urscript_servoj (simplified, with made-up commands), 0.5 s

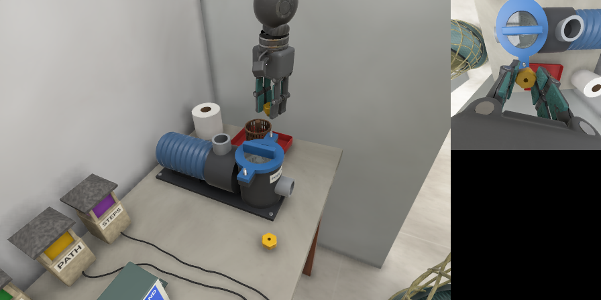R joints 147 26 -24 127 -36 -12 -26, 500 -509 255, 3 -3 -100, 43 -90 5, 33. Torso joints 819. Base. Camera 737 41 596, -15 -77 -62, -96 27 -11
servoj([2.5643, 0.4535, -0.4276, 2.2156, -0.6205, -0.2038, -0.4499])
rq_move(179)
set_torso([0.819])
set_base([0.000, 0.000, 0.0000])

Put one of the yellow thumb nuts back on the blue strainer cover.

servoj([2.4858, 0.5380, -0.3768, 2.1694, -0.7822, -0.2264, -0.6523])
rq_move(186)
